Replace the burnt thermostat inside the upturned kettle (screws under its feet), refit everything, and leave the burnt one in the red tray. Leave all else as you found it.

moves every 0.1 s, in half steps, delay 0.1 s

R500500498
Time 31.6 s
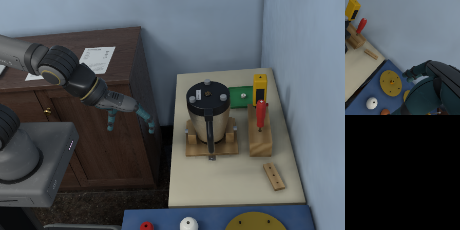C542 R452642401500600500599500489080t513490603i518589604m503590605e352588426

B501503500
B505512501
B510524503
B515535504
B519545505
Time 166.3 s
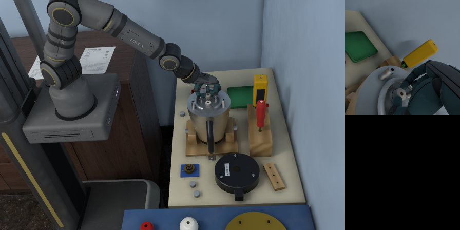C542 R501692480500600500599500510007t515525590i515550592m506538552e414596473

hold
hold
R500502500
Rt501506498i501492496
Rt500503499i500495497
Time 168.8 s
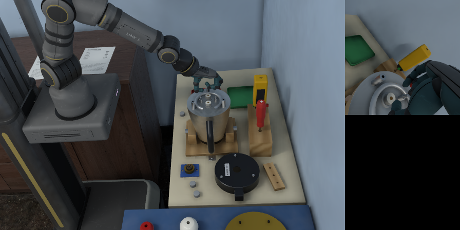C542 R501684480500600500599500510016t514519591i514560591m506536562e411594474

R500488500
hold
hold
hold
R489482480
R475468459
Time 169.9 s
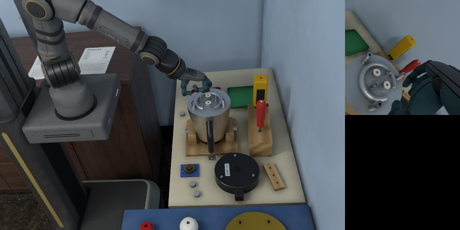C542 R490678466501600500600499506016t514519591i514560591m506536562e399591475

R422580411500520502500
R440596416500516502500
R459610424500512502500
R483622434500506500500
R504630444
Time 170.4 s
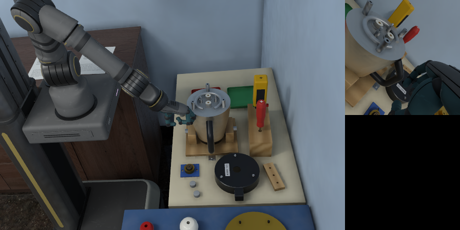C542 R477695450500600500600500494016t514519591i514560591m506536562e395593464

R517628452
R521620459
R517600471
R514578480
R506548489
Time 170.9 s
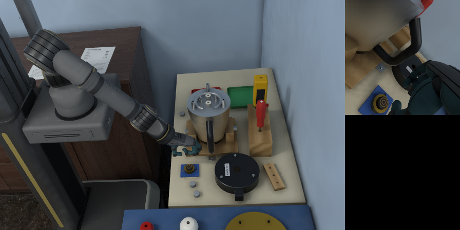C542 R479719441500600500600500494016t514519591i514560591m506536562e403610443

R503524496
hold
hold
R502500500
hold
R502508500
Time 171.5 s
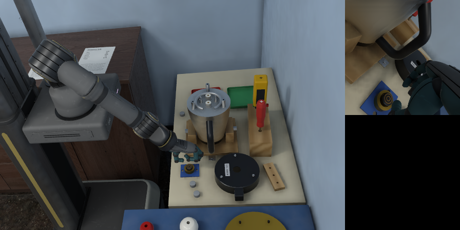C542 R480724440500600500600500494016t514519591i514560591m506536562e405615439

R500524500500498500500
R500534502
R500536502
R502532502
R500528500
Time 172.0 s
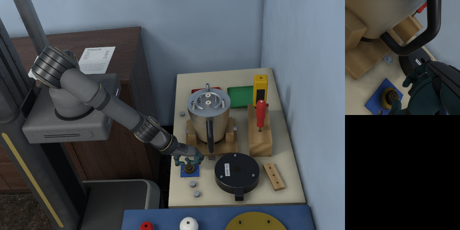C542 R480728440500600500600500495016t514519591i514560591m506536562e406619437

R500522500
hold
hold
hold
hold
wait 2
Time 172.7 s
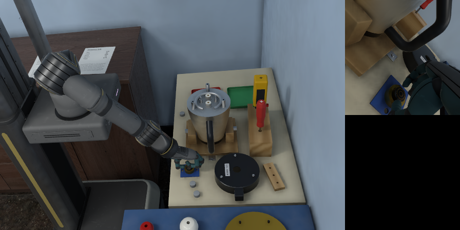C542 R480732440500600500600500495016t514519591i514560591m506536562e407622435

R502500500
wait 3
Rt500502500i500497500
Rt501504500i501495500
Rt501504500
Rt501503500i501495500
Rt500503500i500495500
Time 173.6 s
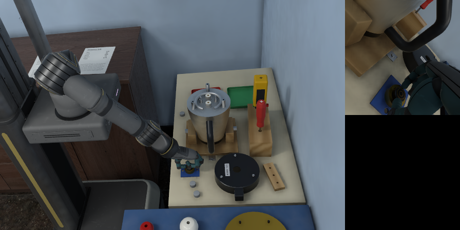C542 R480732440500600500600500495011t514522591i515555591m506536562e407622435

Rt500500499i499500500
Rt500501498i500498498
Rt500502498i501497498m500500498
Rt500503499i501496499
Rm500500498
Rm500500498
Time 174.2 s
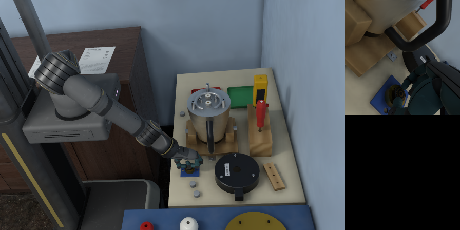C542 R480732440500600500600500495009t515523590i515553591m506536560e407622435

R500496502i500496499
R500492502
R500486500
R500482500t500504499i501494498m500501499
R500482498m500500498
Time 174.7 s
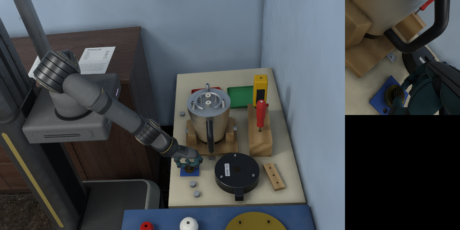C542 R480731441500600500600500495008t515524591i515553592m506536558e407621435

R502484500m500500497
R502484500t500505498
R502482500t500506497i501494497m500500498
R500484500t500507497i501493497m500501498
Rt501508496i502492496
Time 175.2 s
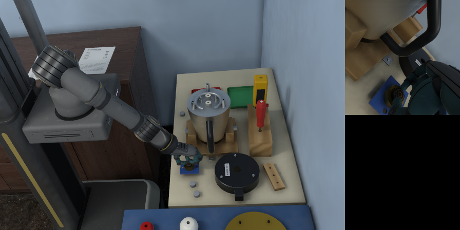C542 R480727440500600500600500495008t514523591i515553592m506537555e406618437

Rt501509496i502491495m500501498
Rt501510496i502490495
hold
hold
R497472506t501510495
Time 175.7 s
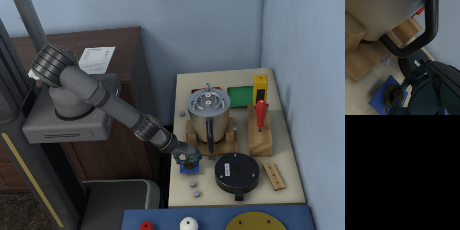C542 R480726441500600500600500495009t514523591i515552592m506538553e406617437

R492444511
R489412518
R484394522
R484384524
R481380525
